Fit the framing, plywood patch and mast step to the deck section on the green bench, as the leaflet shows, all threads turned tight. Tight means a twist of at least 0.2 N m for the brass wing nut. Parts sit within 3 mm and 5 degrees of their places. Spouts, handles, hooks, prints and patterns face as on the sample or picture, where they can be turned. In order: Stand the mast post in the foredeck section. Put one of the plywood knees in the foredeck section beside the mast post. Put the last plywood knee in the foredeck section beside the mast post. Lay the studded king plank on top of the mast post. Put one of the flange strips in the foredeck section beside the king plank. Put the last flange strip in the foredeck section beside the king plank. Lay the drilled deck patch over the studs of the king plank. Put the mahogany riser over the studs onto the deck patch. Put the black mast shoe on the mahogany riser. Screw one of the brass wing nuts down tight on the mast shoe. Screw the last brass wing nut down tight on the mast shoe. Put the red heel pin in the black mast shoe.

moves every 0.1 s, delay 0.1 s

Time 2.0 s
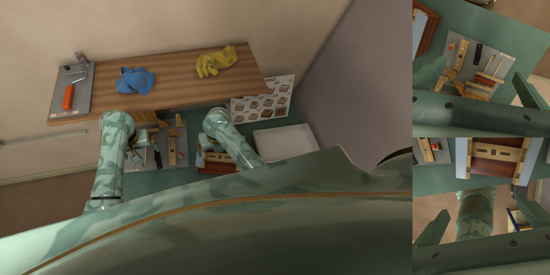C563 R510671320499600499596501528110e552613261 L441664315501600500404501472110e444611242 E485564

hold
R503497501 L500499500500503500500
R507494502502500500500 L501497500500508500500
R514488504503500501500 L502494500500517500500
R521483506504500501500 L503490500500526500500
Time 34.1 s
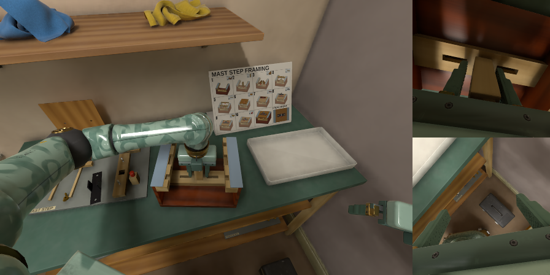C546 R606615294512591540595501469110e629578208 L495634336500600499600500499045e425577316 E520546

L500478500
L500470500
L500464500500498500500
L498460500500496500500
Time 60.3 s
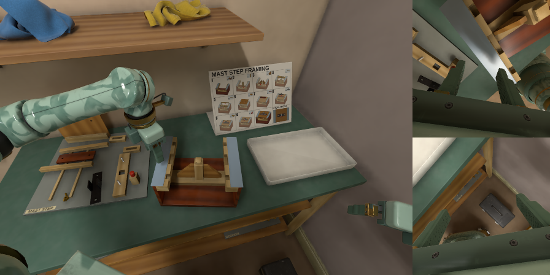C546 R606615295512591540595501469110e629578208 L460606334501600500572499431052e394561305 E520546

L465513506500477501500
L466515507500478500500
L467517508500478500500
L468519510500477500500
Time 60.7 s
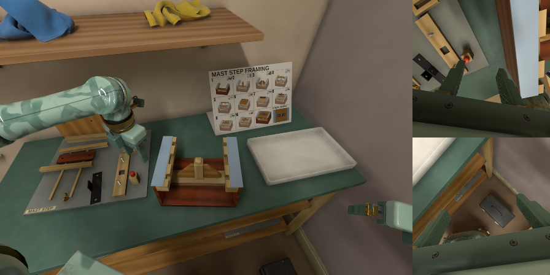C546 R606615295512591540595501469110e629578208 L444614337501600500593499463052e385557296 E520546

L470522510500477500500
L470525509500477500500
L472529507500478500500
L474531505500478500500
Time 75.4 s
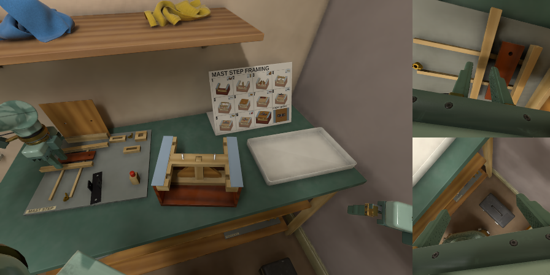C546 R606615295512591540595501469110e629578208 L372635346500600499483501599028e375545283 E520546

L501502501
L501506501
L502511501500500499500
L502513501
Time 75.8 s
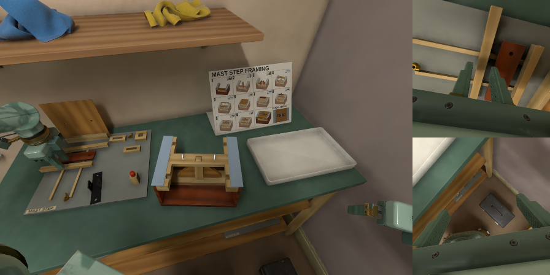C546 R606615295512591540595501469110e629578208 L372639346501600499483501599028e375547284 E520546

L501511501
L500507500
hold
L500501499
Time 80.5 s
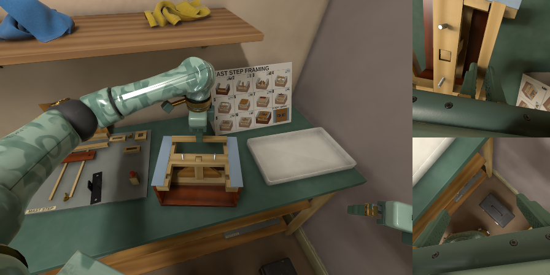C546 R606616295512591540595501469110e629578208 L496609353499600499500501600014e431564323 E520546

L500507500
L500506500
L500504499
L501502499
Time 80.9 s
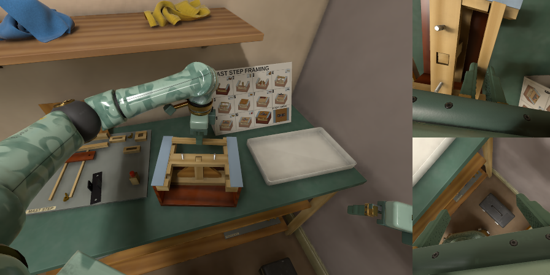C546 R606616295512591540595501469110e629578208 L496612353496600499501501600014e432565323 E520546

L501502500500499499500e501506498
L500502500500500498500
hold
L500500500
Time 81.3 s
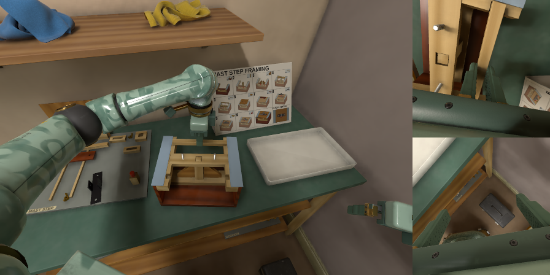C546 R606616295512591540595501469110e629578208 L496613353498600499501501600014e432567323 E520546

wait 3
L500500500
L500502500500500499500
L500503500
L500504500500500499500
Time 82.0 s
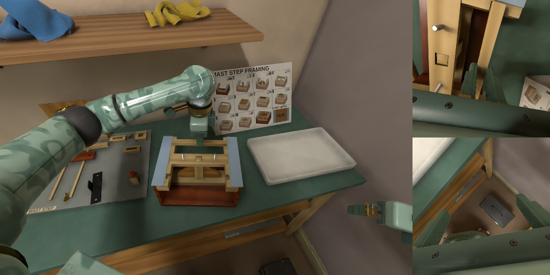C546 R606616295512591540595501469110e629578208 L496614353499600499501501600014e432568322 E520546

L500504500
L500504500
L500504500
L500505500
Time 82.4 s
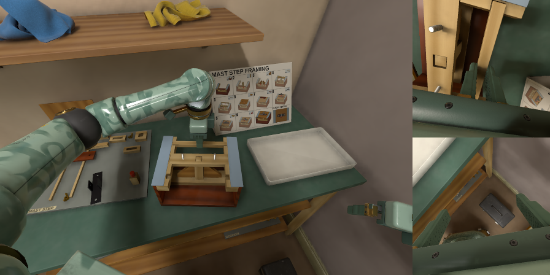C546 R606616295512591540595501469110e629578208 L496616353499600499501501600014e432569322 E520546

L499505500
L500500500
hold
hold
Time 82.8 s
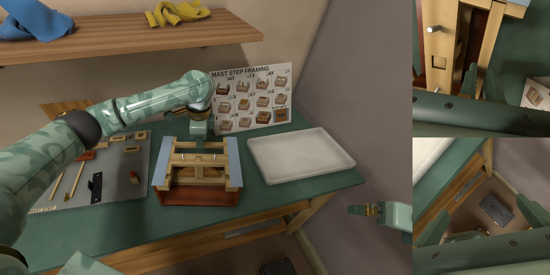C546 R606616295512591540595501469110e629579208 L496616353499600499501501600014e432569322 E520546

hold
hold
hold
L500500500500500500514
hold
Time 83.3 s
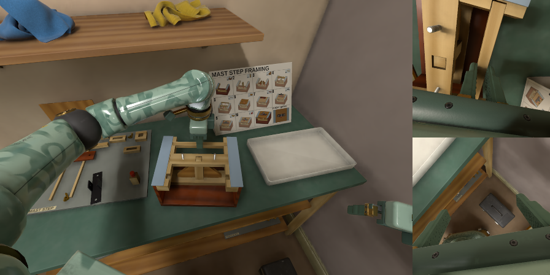C546 R606616295512591540595501469110e629578208 L496616353499600499501501600021e432569322 E520546

hold
hold
L499499499
hold
hold
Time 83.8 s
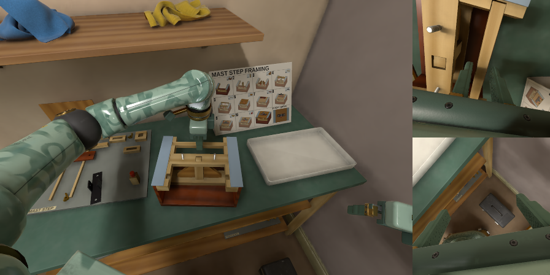C546 R606616295512591540595501469110e629578208 L496616353499600499501501600028e431569322 E520546

hold
L500499500
L500497500
L500494499
L499492498501499500500
L495487495
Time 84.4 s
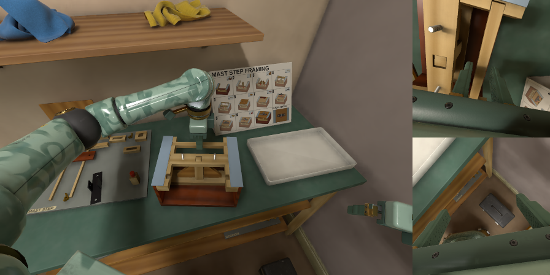C546 R606616295512591540595501469110e629578208 L496614353499600499500501600028e431568322 E520546

L490483491502499501496
L482480487503498501500
L474480485503498501500
L464484485502498501500
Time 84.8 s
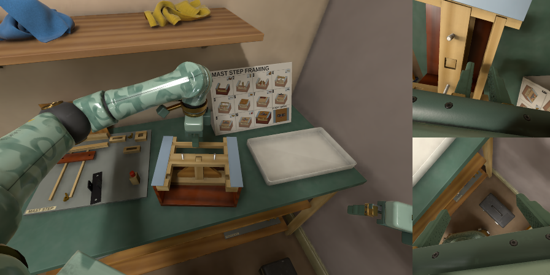C546 R606616295512591540595501469110e628578208 L490607348498600503498497600024e422562321 E520546

L457491486502497501500
L452500490501497500500
L450507494500497500500
L450514499499497500500
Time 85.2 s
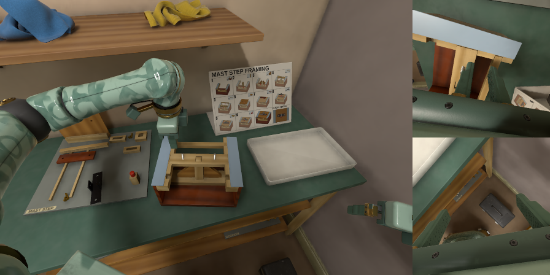C546 R606616295512591540595501469110e629578208 L472605343498600506494494600024e403559313 E520546

L451517504499497500500
L451518508498498500500
L451517512498498500500
L452515516499497499500
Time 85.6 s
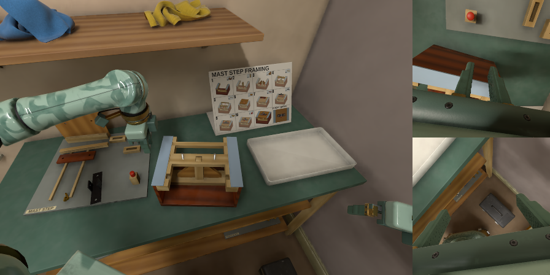C546 R606616295512591540595501469110e629578208 L451612345498600503490496599024e390558302 E520546

L453513518499497499500
L453512520499497500500
L453511521499497500500
L453511521499497500500
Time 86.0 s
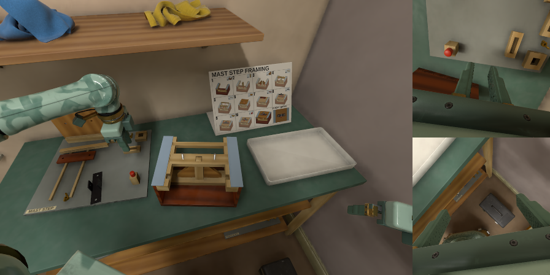C546 R606616295512591540595501469110e629578208 L430618353499600501486499599024e384556296 E520546

L453512521500497500500
L454513522500497500500
L455514522500498500500
L457517521500498500500
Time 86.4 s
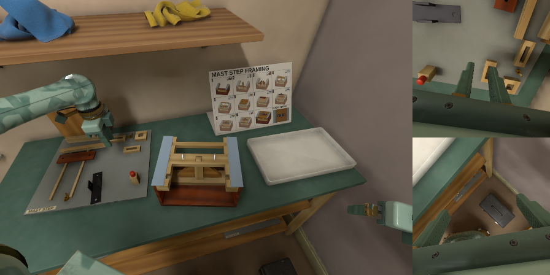C546 R606616295512591540595501469110e629578208 L410623362500600500481500598024e384557296 E520546

L459520520500497500500
L465521517500497501500
L472519514500498501500
L481514510500498501500
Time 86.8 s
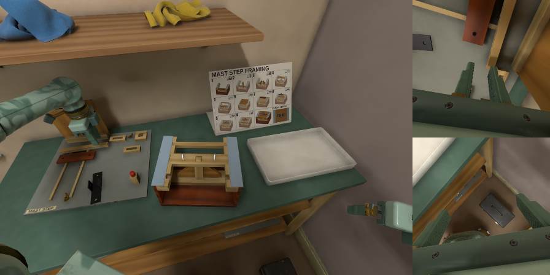C546 R606616295512591540595501469110e629578208 L393632370501600499478501597024e390562300 E520546

L490510506
L496505503
hold
hold
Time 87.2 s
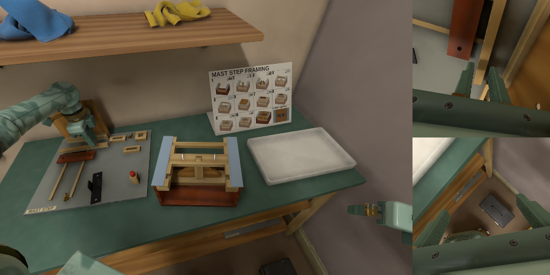C546 R606616295512591540595501469110e629578208 L389636372500600499476501597024e392564302 E520546

hold
L501504500
L501508500
L501512501500500499500
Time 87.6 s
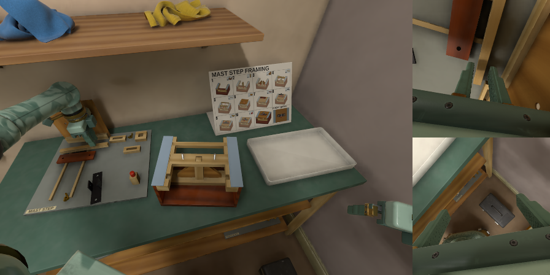C546 R606616295512591540595501469110e629578208 L389637372500600499476501597024e393565303 E520546

L500515501
L500513500
L500509500
L500504500
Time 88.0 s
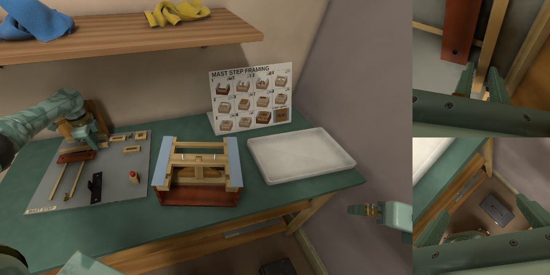C546 R606616295512591540595501469110e629578208 L389643373501600499476501597024e396568304 E520546

hold
hold
L500499500500500500476
hold
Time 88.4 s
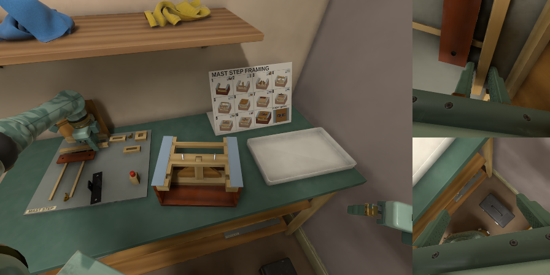C546 R606616295512591540595501469110e629578208 L389643373501600499476501597022e396568304 E520546

hold
hold
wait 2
L500497499
L502493498
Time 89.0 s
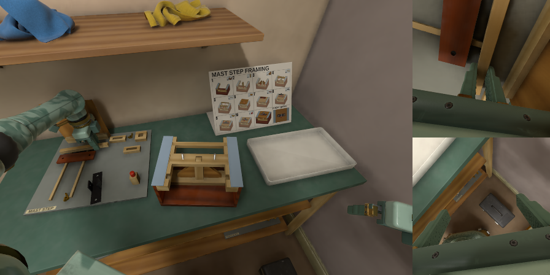C546 R606616295512591540595501469110e629578208 L389643373501600499476501597014e396568304 E520546

L507487495500501500500
L513482490501502500500
L522479484
L529476479500502499500
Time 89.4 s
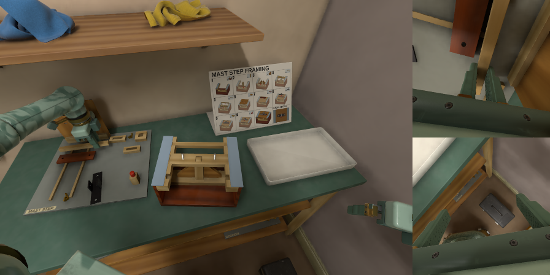C546 R606616295512591540595501469110e629578208 L395636369500600501478499598014e389563298 E520546

L535477475500503499500
L539479472
L541480471499502499500
L541480472499503499500
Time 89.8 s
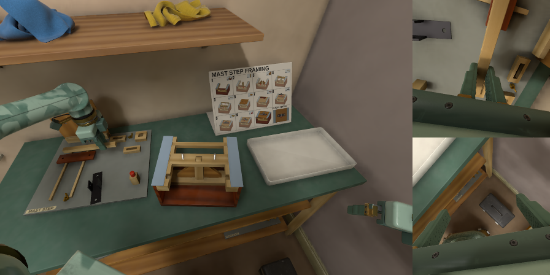C546 R606616295512591540595501469110e629579208 L411627358501600501481499598014e382556292 E520546

L541480473
L542480473500502499500
L543480473500503499500
L543479474
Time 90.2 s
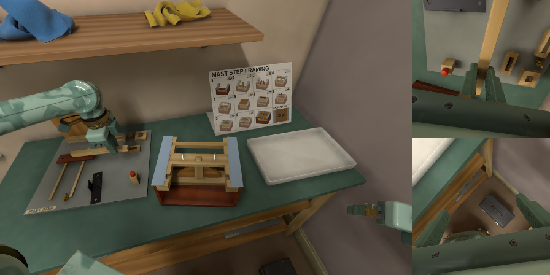C546 R606616295512591540595501469110e629579208 L429618346501600501485499599014e381554291 E520546

L544479476499502499500
L545480478499502499500
L546481479499502500500
L547483480499503500500
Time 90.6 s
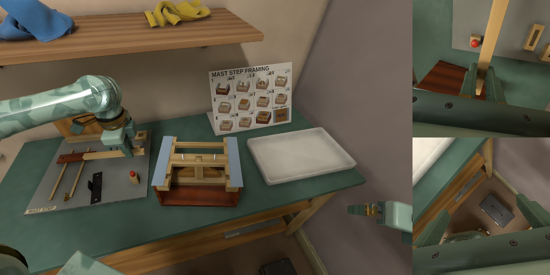C546 R606616295512591540595501469110e629579208 L448610337501600501488499599014e386557298 E520546

L548486481499503500500
L549489483499502500500
L550493484500502500500
L551496485500503499500
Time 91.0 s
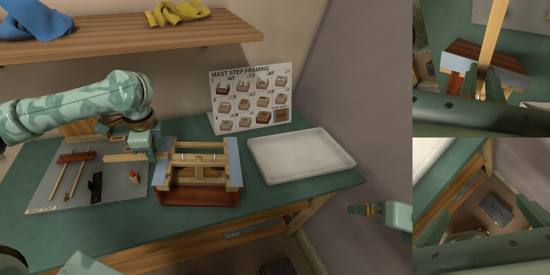C546 R606616295512591540595501469110e629579208 L469605330500600500492500600014e400561310 E520546

L551499485499503499500
L551501486499502500500
L550504487500503500500
L549506488500503500500e548510513
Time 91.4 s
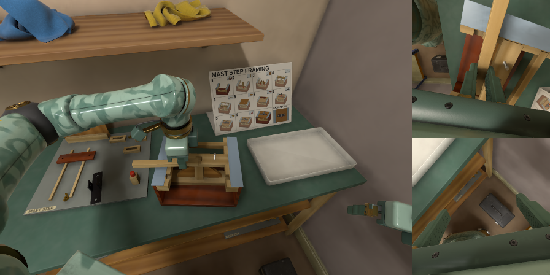C546 R606616295512591540595501469110e629578208 L491606324500600500496500600014e419563320 E520546

L542508490500503500500
L534510492
L523509494500502499500
L514507496
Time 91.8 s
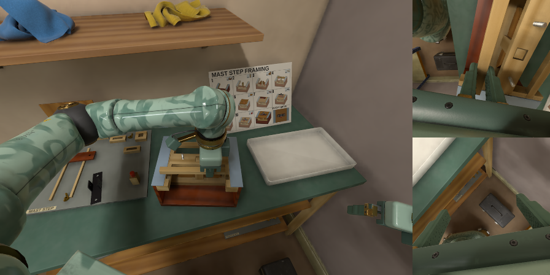C546 R606616295512591540595501469110e628579208 L506610321499600500500500600014e435567323 E520546

L506503498
hold
L500500500
hold
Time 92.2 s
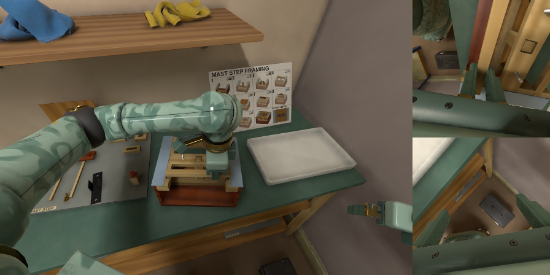C546 R606616295512591540595501469110e629579208 L508611321500600500500500600014e436568323 E520546

hold
L498503500500500502500
L497506501500500504500
L498507501
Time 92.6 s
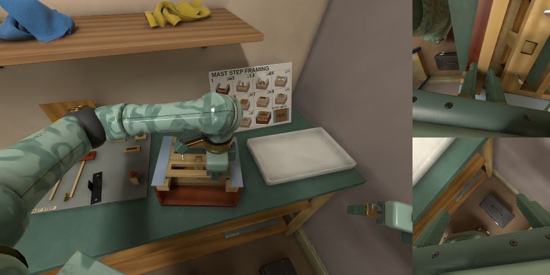C546 R606616295512591540595501469110e629579208 L507613321497600499500501600014e437568323 E520546

L499506500
L500505499
L501503499
L501502499500500499500
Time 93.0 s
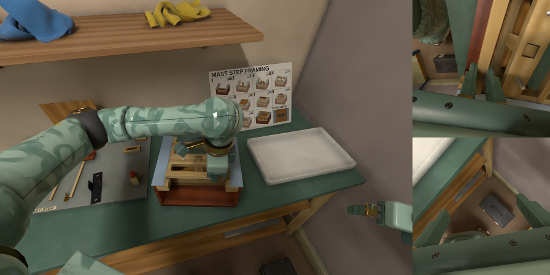C546 R606616295512591540595501469110e629579208 L507615321497600499500501600014e437569322 E520546

L500501500500500498500
hold
hold
hold
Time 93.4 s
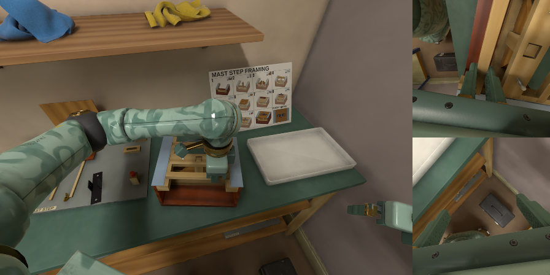C546 R606616295512591540595501469110e628579208 L507615321498600499500501600014e436570322 E520546

L500500499
L500502499500500499500
L500504499
L499505500
L499504500
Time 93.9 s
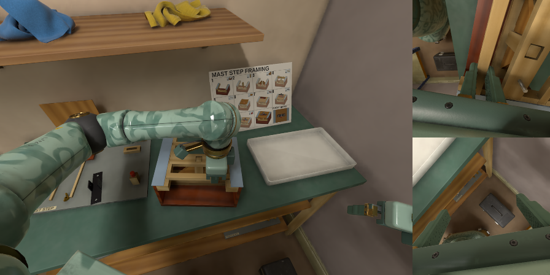C546 R606616295512591540595501469110e629579208 L507617321499600499500501600014e436572321 E520546

L500504500
L500504500
L500504499
L500500500
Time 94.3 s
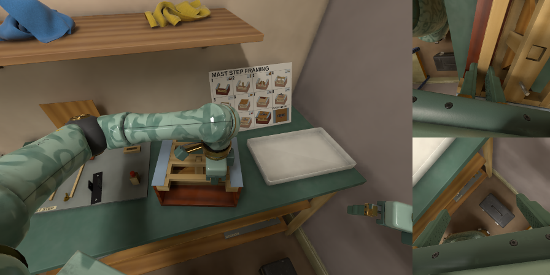C546 R606616295512591540595501469110e629579208 L508617321500600500500500600014e436572321 E520546

hold
hold
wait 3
L500500499500500500510
hold
